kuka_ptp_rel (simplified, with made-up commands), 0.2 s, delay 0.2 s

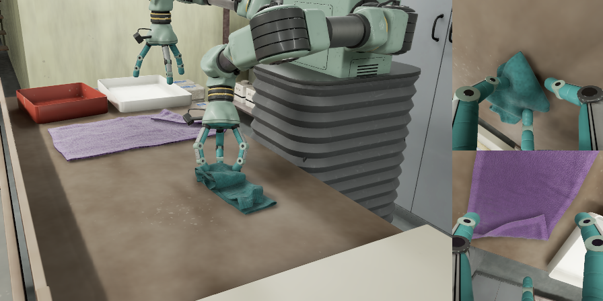R joints 110 60 -104 120 -114 107 -60, 412 -298 158, 0 1 -100, -9 -100 -1, 142, tips 0 -83 146, 71 41 147, -71 41 146. L joints 94 17 -112 117 -141 115 -51, 425 127 29, 17 38 -91, -37 -83 -42, 59, tips 0 37 146, 33 -19 147, -33 -19 147. Torso joints 330. Base. Camera 848 959 440, -43 -82 -37, -89 46 2

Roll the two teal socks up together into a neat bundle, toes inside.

L: PTP_REL {A1 -0.07, A2 -0.06, A3 -0.02, A4 0.00, A5 -0.05, A6 0.00, A7 0.08}
L: GRIP(48.7)
L: SET_middle({middle_x -0.2, middle_y 1.3, middle_z 0.0})
